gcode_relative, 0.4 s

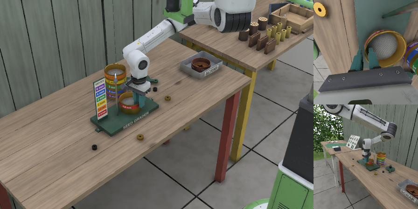R 668 149 73, 0 0 -100, 98 17 0, 20. Base. Camera -408 1129 1201, 55 -56 -62, -71 -71 1

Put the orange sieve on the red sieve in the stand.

G91 G1 X-0.4 Y-0.7 Z11.6 A0.0 B0.0 C0.0 S20.2
